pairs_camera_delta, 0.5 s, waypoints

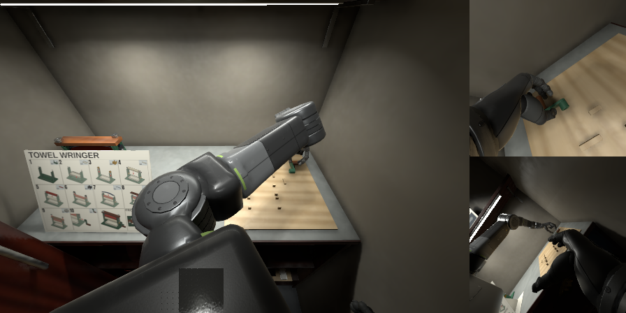R 196 311 261, -68 -53 51, 73 -47 49, 96, tips 15 -12 123, 21 106 124, 4 106 125, -13 107 122, -28 104 102. L 295 23 762, -12 84 53, -99 -15 2, 28, tips 15 -25 124, 24 -69 125, 6 -69 125, -10 -40 66, -21 -39 60. Base. Head 63 41. Camera 588, 0 -75 -66

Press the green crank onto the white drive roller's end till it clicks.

R: position x=+0 y=+0 z=+0 | L: position x=+0 y=+29 z=+26 rotation rx=-0.1 ry=+0.2 rz=-0.4 grip=+1 thumb thumb_x=+0 thumb_y=+1 thumb_z=+0 index index_x=+0 index_y=+0 index_z=+0 ring ring_x=+0 ring_y=+0 ring_z=+0 little little_x=+0 little_y=+0 little_z=+0 | base forward=+0 left=+0 turn_left=+0.0
